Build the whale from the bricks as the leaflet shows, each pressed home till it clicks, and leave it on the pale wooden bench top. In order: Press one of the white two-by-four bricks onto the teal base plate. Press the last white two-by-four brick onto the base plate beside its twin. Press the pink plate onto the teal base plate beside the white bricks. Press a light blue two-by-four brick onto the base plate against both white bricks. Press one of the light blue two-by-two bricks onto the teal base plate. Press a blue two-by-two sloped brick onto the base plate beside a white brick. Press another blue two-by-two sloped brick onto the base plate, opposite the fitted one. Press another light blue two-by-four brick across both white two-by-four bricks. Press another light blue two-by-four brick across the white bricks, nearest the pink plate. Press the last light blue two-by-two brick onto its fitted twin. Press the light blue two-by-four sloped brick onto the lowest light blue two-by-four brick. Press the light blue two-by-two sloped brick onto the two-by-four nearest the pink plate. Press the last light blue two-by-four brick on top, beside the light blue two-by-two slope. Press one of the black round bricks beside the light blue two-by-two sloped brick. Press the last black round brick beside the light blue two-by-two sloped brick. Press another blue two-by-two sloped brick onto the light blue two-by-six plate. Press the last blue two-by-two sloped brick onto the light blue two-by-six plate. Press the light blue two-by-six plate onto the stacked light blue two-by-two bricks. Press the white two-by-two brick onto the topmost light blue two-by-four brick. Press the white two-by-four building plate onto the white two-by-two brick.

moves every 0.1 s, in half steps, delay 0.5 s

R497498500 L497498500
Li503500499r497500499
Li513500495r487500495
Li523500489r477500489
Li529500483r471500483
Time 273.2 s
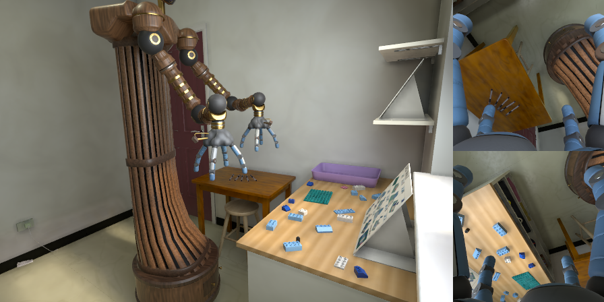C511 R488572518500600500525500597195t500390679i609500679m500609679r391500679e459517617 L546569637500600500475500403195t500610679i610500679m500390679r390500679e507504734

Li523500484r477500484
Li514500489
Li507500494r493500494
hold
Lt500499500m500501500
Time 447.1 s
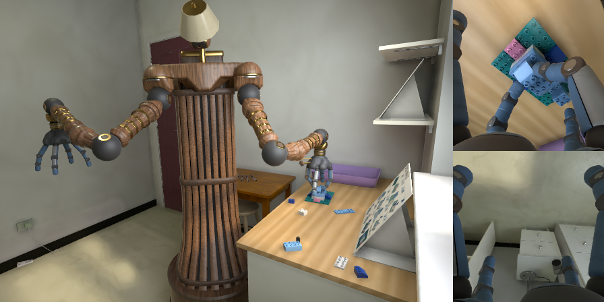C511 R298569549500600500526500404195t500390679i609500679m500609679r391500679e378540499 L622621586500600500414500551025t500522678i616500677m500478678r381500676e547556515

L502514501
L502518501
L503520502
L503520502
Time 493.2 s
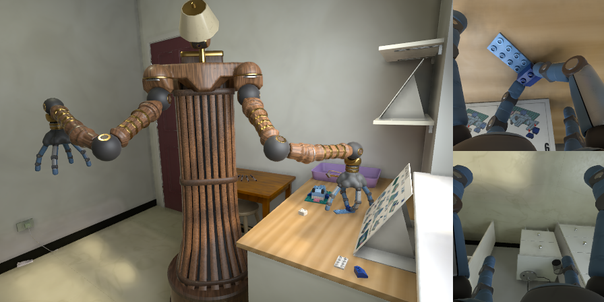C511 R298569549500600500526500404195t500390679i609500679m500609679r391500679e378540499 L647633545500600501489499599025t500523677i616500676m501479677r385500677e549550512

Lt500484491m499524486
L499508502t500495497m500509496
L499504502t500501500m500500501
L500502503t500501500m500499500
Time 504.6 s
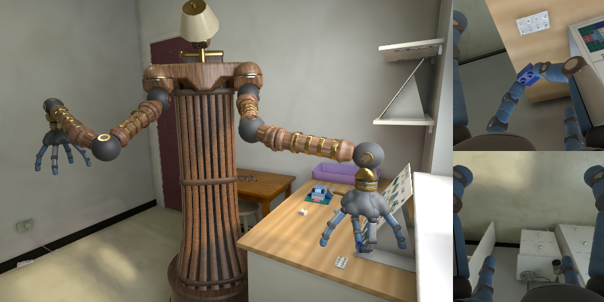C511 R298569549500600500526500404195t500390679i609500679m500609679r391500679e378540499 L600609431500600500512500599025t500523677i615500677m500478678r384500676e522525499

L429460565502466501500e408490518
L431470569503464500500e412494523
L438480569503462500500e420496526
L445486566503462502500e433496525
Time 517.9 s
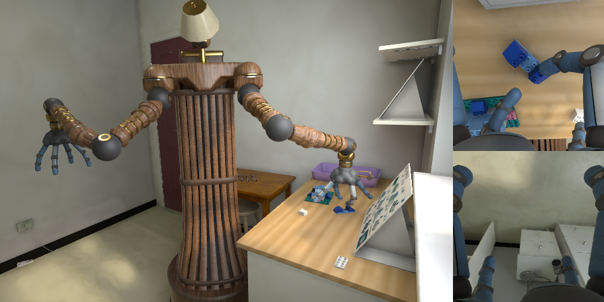C511 R298569549500600500526500404195t500390679i609500679m500609679r391500679e378539499 L639627545500600500511500401043t500533664i642500661m500470663r353500657e549527502

L502502501t500499501r495500496
Lr495500496
Lm500499501
hold
hold
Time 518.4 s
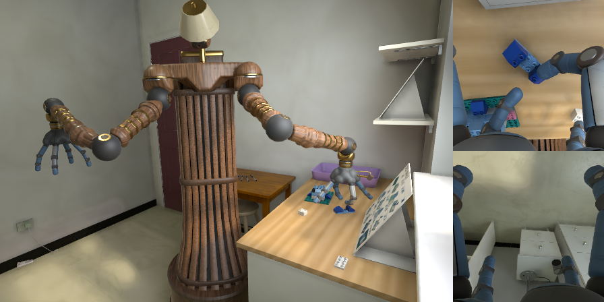C511 R298569549500600500526500404195t500390679i609500679m500609679r391500679e378539499 L639627545500600500511500401039t500531662i641500662m500473661r358500661e549527502

L500502500
hold
hold
hold
L500502503
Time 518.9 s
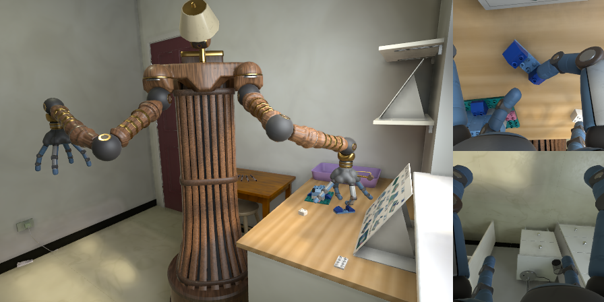C511 R298569549500600500526500404195t500390679i609500679m500609679r391500679e378539499 L639627545500600500511500401041t500530663i641500662m500470663r355500659e550527502

hold
L502502501
hold
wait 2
L502502501
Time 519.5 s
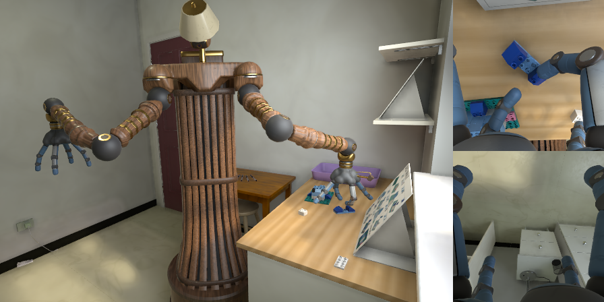C511 R298569549500600500526500404195t500390679i609500679m500609679r391500679e378539499 L639628545500600500511500401041t500530663i641500662m500470663r355500659e550527502

hold
hold
L499502502
hold
L502502501
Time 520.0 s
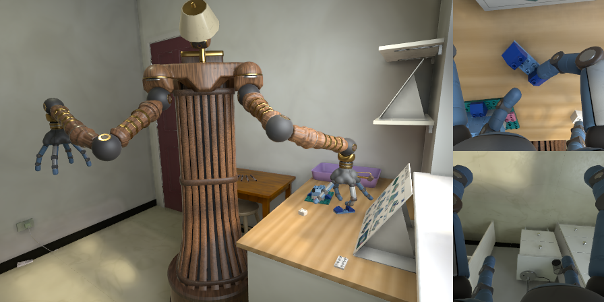C511 R298569549500600500526500404195t500390679i609500679m500609679r391500679e378539499 L639628545500600500511500401041t500530663i641500662m500470663r355500659e550528502

hold
hold
hold
L500502500
hold
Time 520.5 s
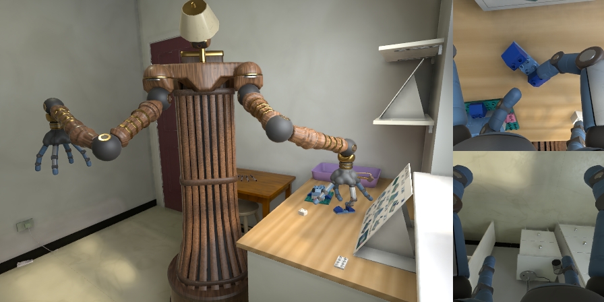C511 R298569549500600500526500404195t500390679i609500679m500609679r391500679e378539499 L639629545500600500511500401041t500530663i641500662m500470663r355500659e550528502

hold
hold
L502502501
hold
L500502503
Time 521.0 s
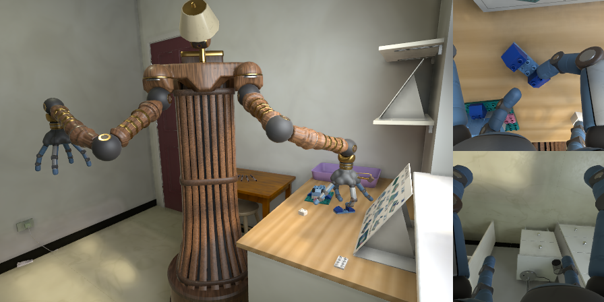C511 R298569549500600500526500404195t500390679i609500679m500609679r391500679e378539499 L639629545500600500511500401041t500530663i641500662m500470663r355500659e550528502

hold
hold
L502502501
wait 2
L500500500
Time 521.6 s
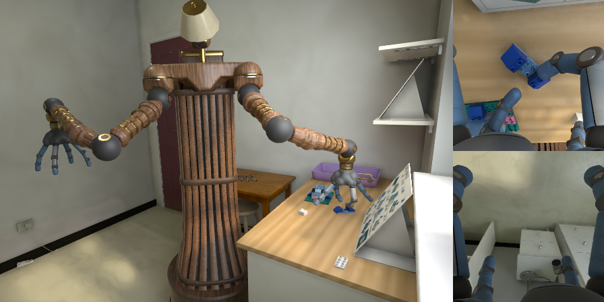C511 R298569549500600500526500404195t500390679i609500679m500609679r391500679e378539499 L639630545500600500511500401041t500530663i641500662m500470663r355500659e550528502

hold
L502502501
hold
L500502503
hold
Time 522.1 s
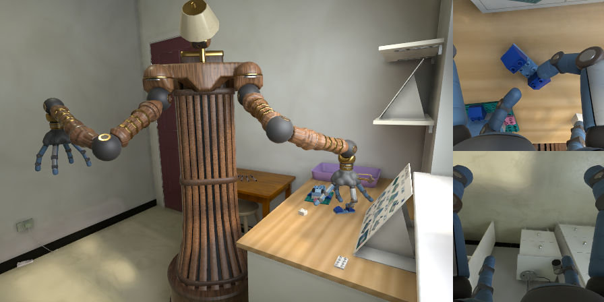C511 R298569549500600500526500404195t500390679i609500679m500609679r391500679e378539499 L639630544500600500511500401041t500530663i641500662m500470663r355500659e550529502

hold
L500500500
hold
L502502501
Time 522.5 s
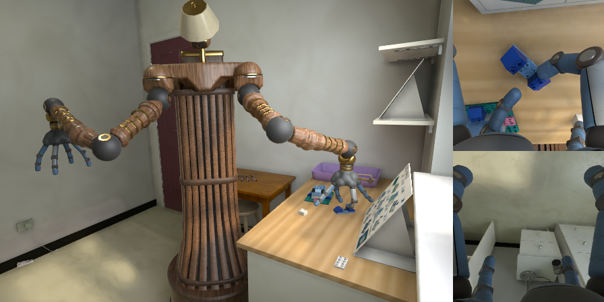C511 R298569549500600500526500404195t500390679i609500679m500609679r391500679e378539499 L639631544500600500511500401041t500530663i641500662m500470663r355500659e550529503

hold
hold
hold
hold
hold
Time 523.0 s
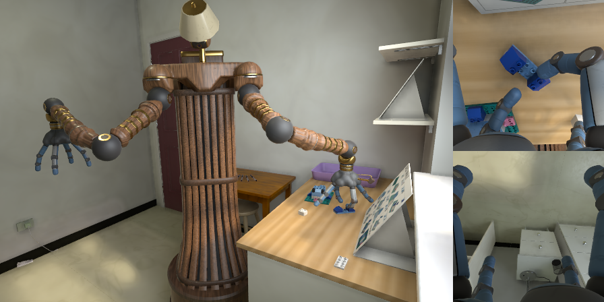C511 R298569549500600500526500404195t500390679i609500679m500609679r391500679e378539499 L639631544500600500511500401041t500530663i641500662m500470663r355500659e550529503

L500502503
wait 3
L502512501
L503526502
L502532504
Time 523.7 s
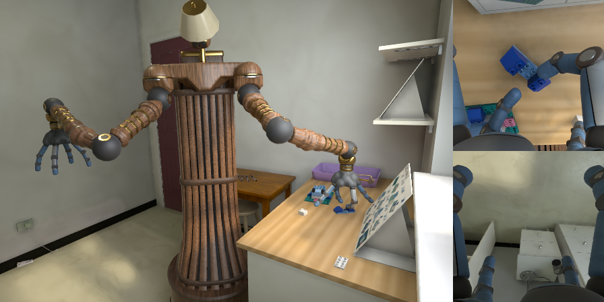C511 R298569549500600500526500404195t500390679i609500679m500609679r391500679e378539499 L639631544500600500511500401041t500530663i641500662m500470663r355500659e550529503

L500530503
L500524503
L502518501
hold
L499502502
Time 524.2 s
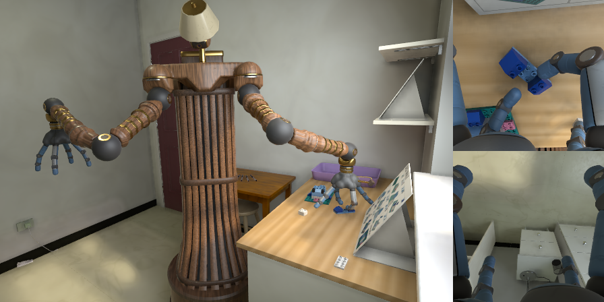C511 R298569549500600500526500404195t500390679i609500679m500609679r391500679e378539499 L640635544500600500511500401041t500530663i641500662m500470663r355500659e551532504

Lt500497500i505500495m500503500
Lt500495500m500505500
Lt500495500m500505500
Lt500495500m500505500
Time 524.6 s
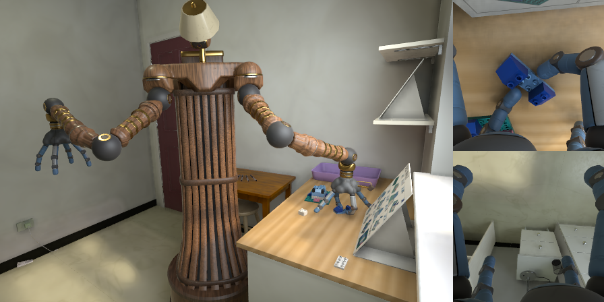C511 R298569549500600500526500404195t500390679i609500679m500609679r391500679e378539499 L640640544500600500511500401041t500530663i641500662m500470663r355500659e551534505

Lt500495500m500505500
Lt500495500m500505500
Lt500500499m500501499
Lt500498498i504500496m500504497r501500500
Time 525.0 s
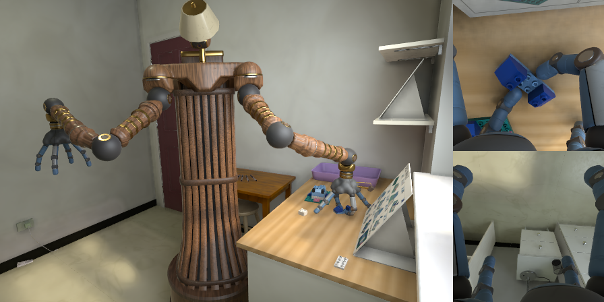C511 R298569549500600500526500404195t500390679i609500679m500609679r391500679e378539499 L640640544500600500511500401034t500527663i641500662m500473663r355500659e551534505

Lt500497497i499500500m500505496r504500504
Lt500497498i497500503r507500506
Li496500503r506500505
Li497500502r506500505
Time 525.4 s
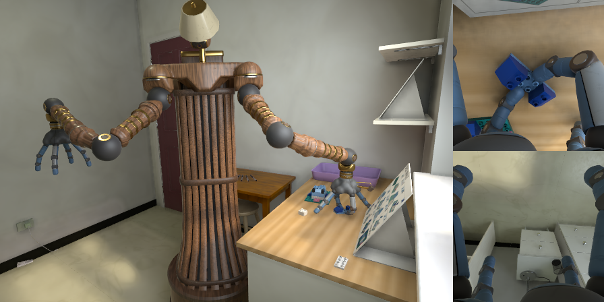C511 R298569549500600500526500404195t500390679i609500679m500609679r391500679e378539499 L640640544500600500511500401026t500522664i640500662m500477664r355500659e551534505

Li496500503r505500504
L500498503i494500504
L500488503500502500500e501488496
L501472506
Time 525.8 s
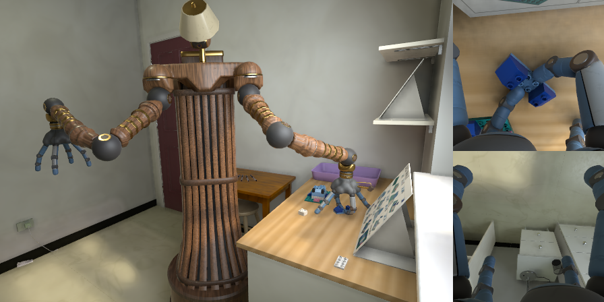C511 R298569549500600500526500404195t500390679i609500679m500609679r391500679e378539499 L640640544500600500511500401025t500522662i637500665m500477662r362500665e551534505

L500456520500506500500i496500503r502500501
L498446543500510500500i495500503
L499442573499518502500i497500502
L500442596499526502500i500500499
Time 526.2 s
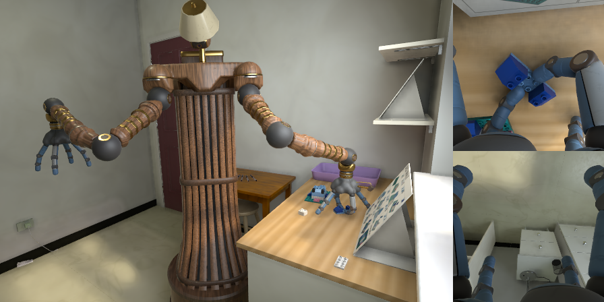C511 R298569549500600500526500404195t500390679i609500679m500609679r391500679e378539499 L639639545500600500510500401025t500522662i634500668m500478662r365500667e551533504

L498450612500530500500i499500500e543514516
L497460624500532500500e554522524
L497476628500534500500t500497498i495500503e562538537
L495492630502534501500e565548547
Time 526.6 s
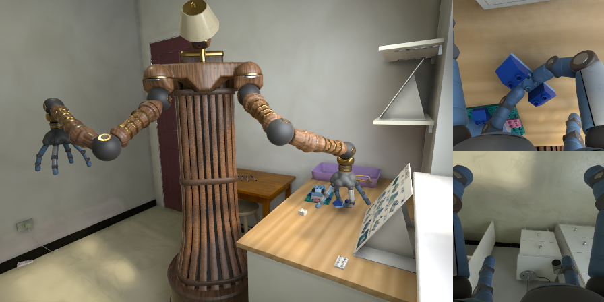C511 R298569548500600500526500404195t500390679i609500679m500609679r391500679e378539499 L639629551501600500504500400025t500522662i627500672m500478662r372500672e553531504

L497506628502532501500
L499516622500532500500
L498524602500528500500
L497528579500520500500
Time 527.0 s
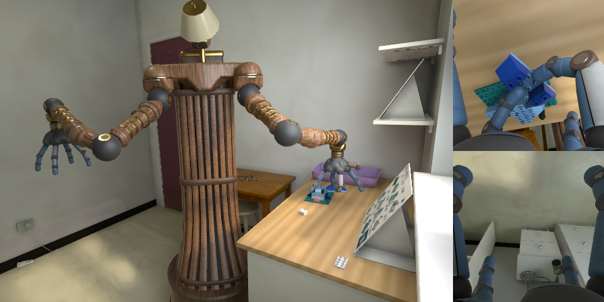C511 R298569549500600500526500404195t500390679i609500679m500609679r391500679e378539499 L639619576501600499480500402025t500522662i626500672m500478662r374500673e564536509

L498526550500512500500
L499522526500506500500
L499512512
hold
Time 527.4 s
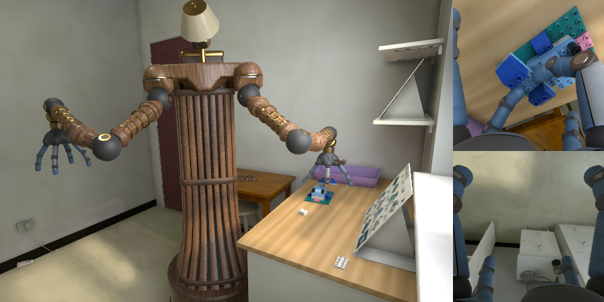C511 R298569549500600500526500404195t500390679i609500679m500609679r391500679e378540499 L638622605500600500454500411025t500522662i622500674m500478662r374500673e578549522

hold
hold
L499502502502500501500
L499506502
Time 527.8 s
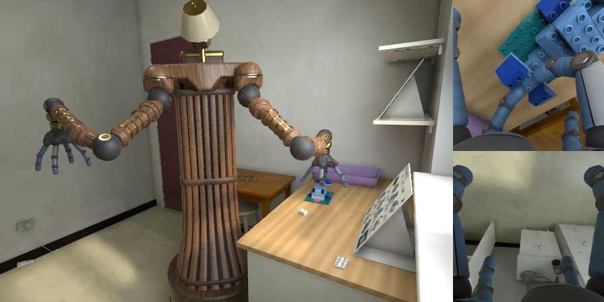C511 R298569549500600500526500404195t500390679i609500679m500609679r391500679e378540499 L638626613500600499449499414025t500522662i622500674m500478662r374500673e581554528

L500506503
L500506503
hold
L499504502
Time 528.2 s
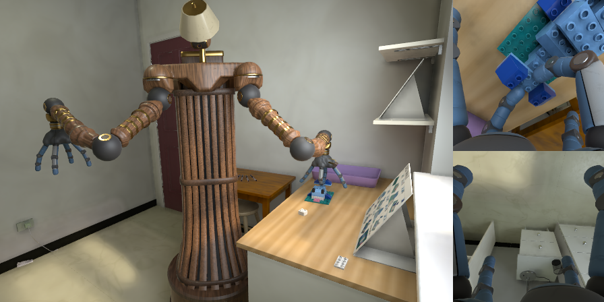C511 R298569549500600500526500404195t500390679i609500679m500609679r391500679e378540499 L638627613500600500449500414025t500522662i622500674m500478662r374500673e580554528

hold
hold
hold
L500504500
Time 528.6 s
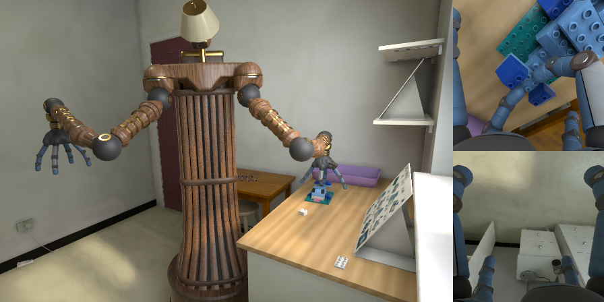C511 R298569549500600500526500404195t500390679i609500679m500609679r391500679e378540499 L638628613500600500449500414025t500522662i622500674m500477662r374500673e580555528

hold
L498506499
hold
hold
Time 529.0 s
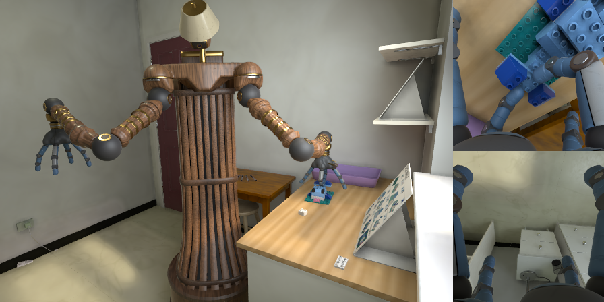C511 R298569549500600500526500404195t500390679i609500679m500609679r391500679e378540499 L638628613500600500449500414025t500522662i622500674m500477662r374500673e580555528

Lt500499500m500504498r496500497
Lm500502499r498500499
L500502503t500501500m500499500r499500500
L502500504t500502500
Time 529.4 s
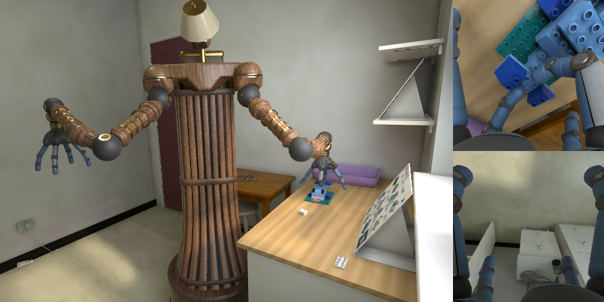C511 R298569549500600500526500404195t500390679i609500679m500609679r391500679e378540499 L638629612500600500449500414025t500521661i622500674m500476663r374500673e579555528

Lt500503500m500497500
L500498503t500503500m500497500r501500500
L499494502t500503500i503500498m500497500r499500499e499492494
L502490501t500507501i513500492m500494500r489500492e502490494
L502486504t500507501i516500490r484500489e502494497
L504484508t500505501i516500489r485500489e507496500
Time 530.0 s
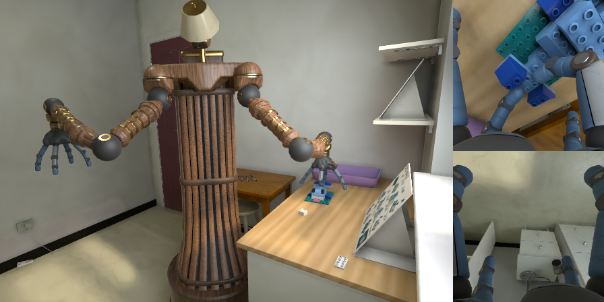C511 R298569549500600500526500404195t500390679i609500679m500609679r391500679e378540499 L638629613500600500449500414028t500523661i622500674m500475663r374500673e580555528

L508486513t500502501i511500491r490500492e510496503
L512492518t500501501m500499500r495500495e515500511
L512498524i505500496r496500496e517502514
L512502524i508500493r495500496
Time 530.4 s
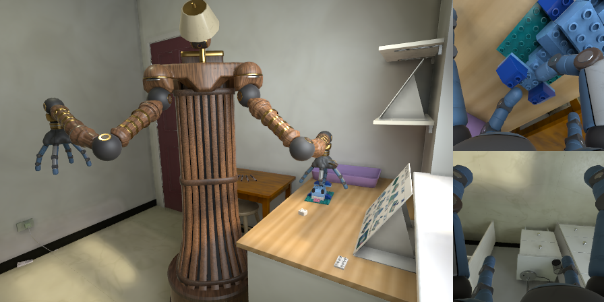C511 R298569549500600500526500404195t500390679i609500679m500609679r391500679e378540499 L638627613500600500449500414040t500530662i633500668m500470663r365500667e580554527

L509504519r497500497
L503508510i504500496r495500496
L500512500r498500498
L498510496
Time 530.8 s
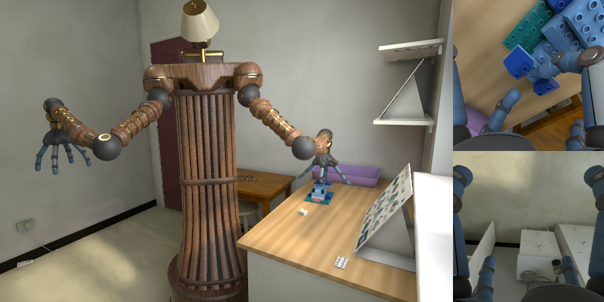C511 R298569549500600500526500404195t500390679i609500679m500609679r391500679e378539499 L640625616500600500449500414044t500532663i640500663m500468663r359500662e584554530

L496508495
L495510496
L497510498t500503502
L498510499
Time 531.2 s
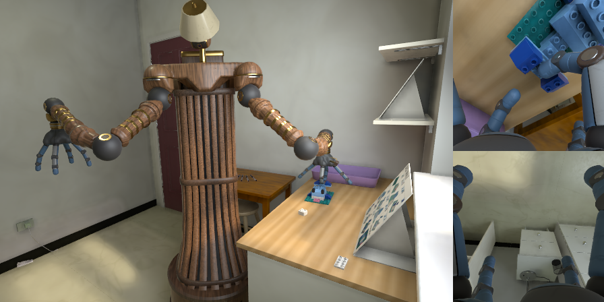C511 R298569549500600500526500404195t500390679i609500679m500609679r391500679e378540499 L642627618500600500449500414044t500531662i646500658m500468663r354500658e586555532

Lt500505504
Lt500506506
Lt500507506
L499506502501500498500t500508507
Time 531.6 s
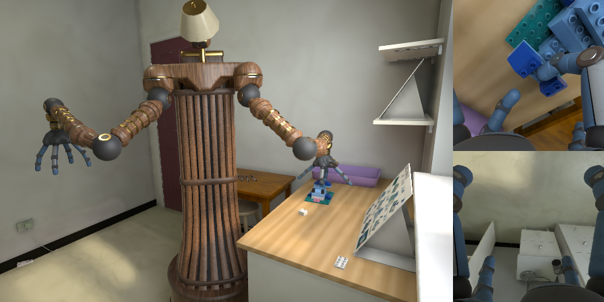C511 R298569549500600500526500404195t500390679i609500679m500609679r391500679e378540499 L641628617500600500449500414041t500529660i646500657m500468663r354500658e585555531

L499496502t500509507
L498488499t500509507
L495488494t500506505
L491490489
L489494485t500499500
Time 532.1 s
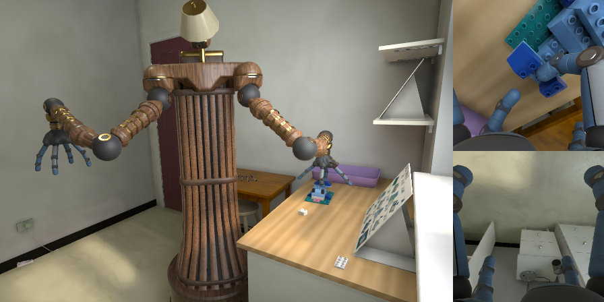C511 R298569549500600500526500404195t500390679i609500679m500609679r391500679e379540499 L641627617500600499449499414042t500529660i646500657m500468663r354500658e585555531

L490502483t500496497
L493514490t500495496
L497522498
L499520502t500499499
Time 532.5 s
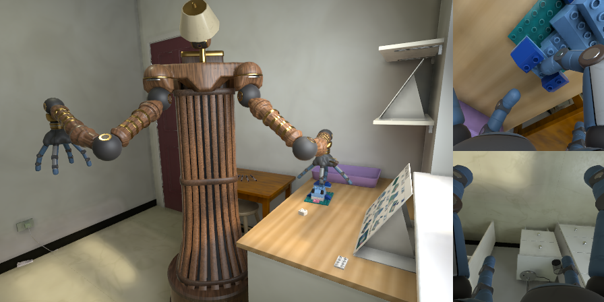C511 R298569549500600500526500404195t500390679i609500679m500609679r391500679e378540499 L640625615500600500449500414050t500538667i646500657m500468663r354500658e583554530

L502512501
L502510501t500501502
L499510502t500501502
L500510503
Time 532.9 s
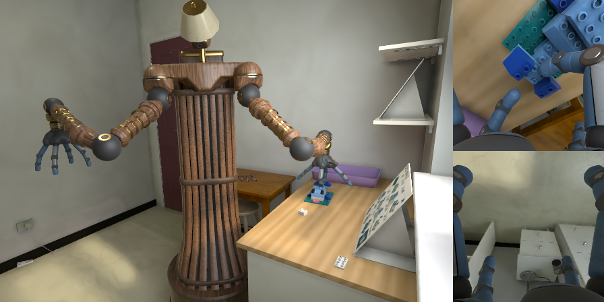C511 R298569549500600500526500404195t500390679i609500679m500609679r391500679e378540499 L638628613500600500449500414045t500532663i646500657m500468663r354500658e580555528

Lt500503503
Lt500503504
Lt500504505
L502506504
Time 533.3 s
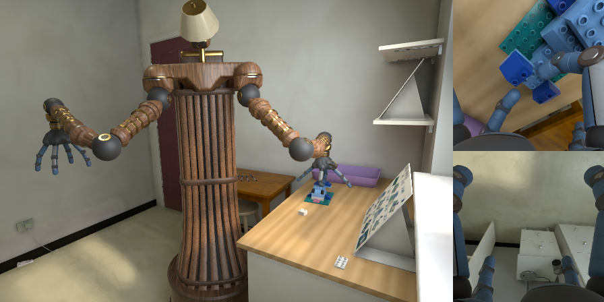C511 R298569549500600500526500404195t500390679i609500679m500609679r391500679e378539499 L638629612500600499449500414043t500530660i646500657m500468663r354500658e580555528

L502496504t500504505e497494493
L502484504t500504505
L500468503
L499454502t500500499
L497458500t500498497
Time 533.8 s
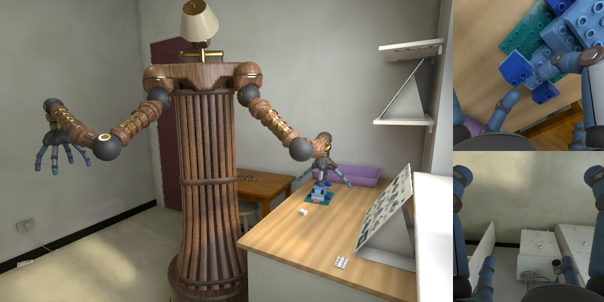C511 R298569549500600500526500404195t500390679i609500679m500609679r391500679e378540499 L638629612500600499449499414043t500531661i646500657m500468663r354500658e580555528

L496468499
L489476485500502500500
L479478468500506500500
L461486445500508500500e438484456
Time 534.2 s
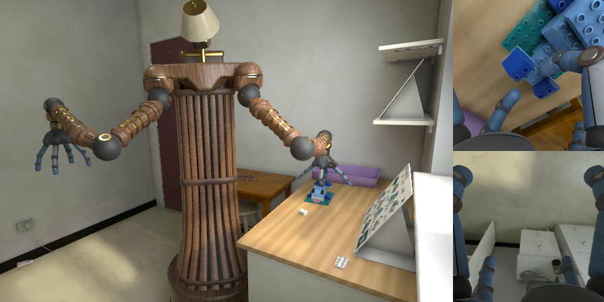C511 R299569549500600500526500404195t500390679i609500679m500609679r391500679e378540499 L638624613500600500449500414047t500534666i646500657m500468663r354500658e581553527

L444494423499510502500t500499500m500502500e410482443
L433504408499512502500t500501500m500502499e386482440
L426510400500514500500t500497498i496500504m500507496r504500504e366480443
L424516396499516502500t500501500i500500501m500501500r499500500e359476450
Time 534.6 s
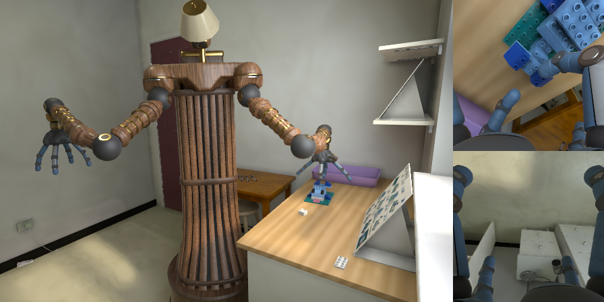C511 R298569549500600500526500404195t500390679i609500679m500609679r391500679e378540499 L637617610501600500448500415045t500532663i646500657m500468663r354500658e578551523

L426520398500516503500t500498499i497500502m500505498r502500502e358472462
L429526397500514503500t500501501i501500499m500497502r498500498e358468472
L428530399499514502500t500500499m500501500r500500499e361466484
L428534399499514502500t500499501i503500497m500497502r498500498e367464493
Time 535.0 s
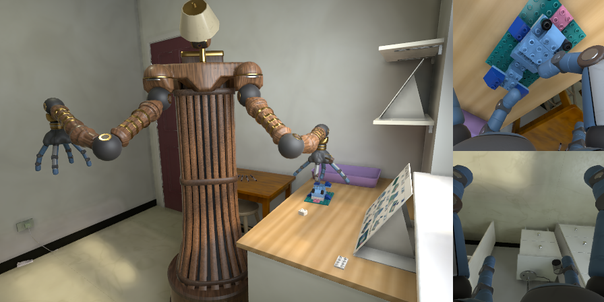C511 R298569549500600500526500404195t500390679i609500679m500609679r391500679e378540499 L624617592501600500441501420043t500532663i646500657m500469662r354500658e553547511

L429536400499514502500i505500496r497500497
L438534411499512502500r497500497
L449532427499510502500r495500496
L466526451499508502500
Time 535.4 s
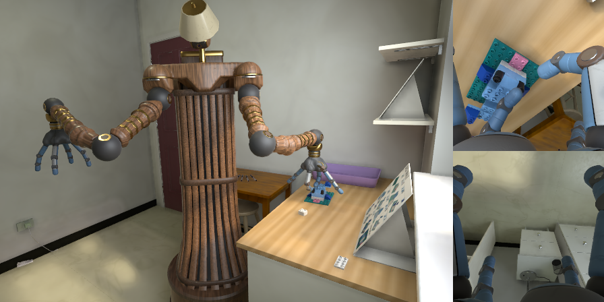C511 R298569548500600500526500404195t500390679i609500679m500609679r391500679e378539499 L607622569501600501432501427040t500531662i641500662m500472661r356500659e522540505

L481520472r496500497
L493510490497502500500r499500499
L500502497
L502500501500500500500
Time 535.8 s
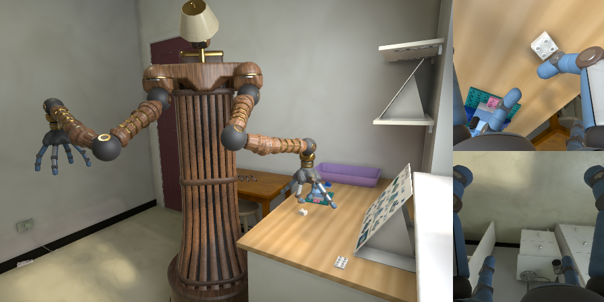C511 R298569548500600500526500404195t500390679i609500679m500609679r391500679e378540499 L592629548500600501425501434040t500530663i644500660m500470663r358500661e498534507

hold
hold
hold
hold
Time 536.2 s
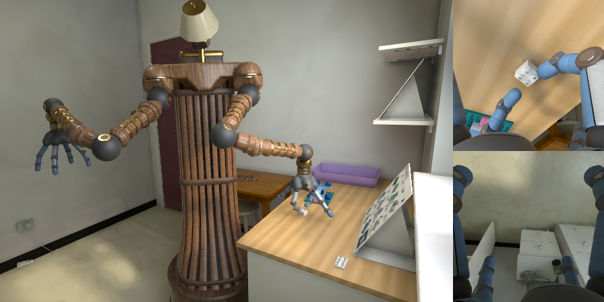C511 R298569549500600500526500404195t500390679i609500679m500609679r391500679e378540499 L588633542500600500423500436040t500530663i645500659m500470663r354500658e494533508

L503500502r497500497
L505500504
hold
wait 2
L500508503
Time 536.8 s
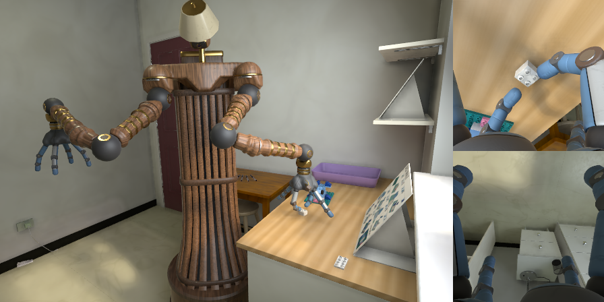C511 R298569549500600500526500404195t500390679i609500679m500609679r391500679e378540499 L588633542500600500423500436040t500530663i645500659m500470663r356500659e494533508

L500516503
L500520503
L502522501
L502518501
